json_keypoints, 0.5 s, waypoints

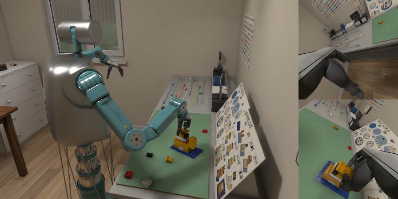R 495 -290 131, -7 7 -100, 94 34 -5, 16, tips 16 24 107, 17 66 109, 6 45 63. L 350 446 276, 0 0 -100, -100 0 0, 96, tips 15 12 123, 21 -106 124, 4 -106 125. Base. Camera -122 -1202 781, 38 84 -39, 90 -43 -3
{"right": {"points": [503.9, -297.5, 250.0, 478.2, -295.8, 131.4, 512.2, -283.4, 129.7], "thumb": [16.0, 24.0, 107.4], "index": [17.2, 65.5, 109.3], "middle": [6.2, 44.9, 62.6]}, "left": {"points": [349.7, 446.3, 396.4, 291.7, 446.2, 276.5, 407.7, 446.1, 276.4], "thumb": [15.1, 12.0, 123.1], "index": [21.2, -105.6, 124.2], "middle": [4.1, -106.2, 125.3]}, "base": [0.0, 0.0, 0.000]}

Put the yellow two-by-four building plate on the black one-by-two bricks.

{"right": {"points": [502.4, -300.0, 245.6, 484.7, -293.0, 126.7, 505.1, -285.5, 126.1], "thumb": [16.1, 35.6, 100.8], "index": [20.4, 48.9, 100.1], "middle": [6.2, 45.0, 63.4]}, "left": {"points": [349.7, 446.2, 396.4, 291.6, 446.1, 276.4, 407.6, 446.0, 276.3]}, "base": [-0.1, 0.0, 0.000]}
